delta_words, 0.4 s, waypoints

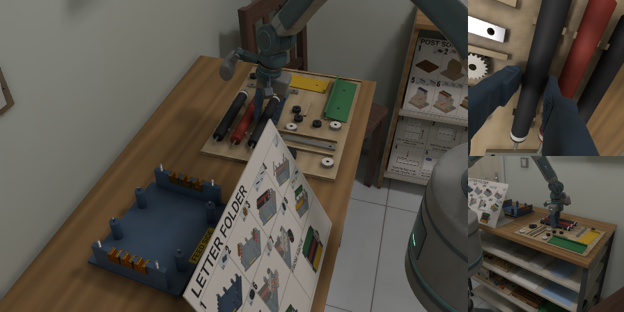R 51 782 1083, -16 99 6, -93 -17 33, 35. Base. Camera 816, -2 65 76, 100 3 0

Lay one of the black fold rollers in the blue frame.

R down 6 tipaway 0 B500500500
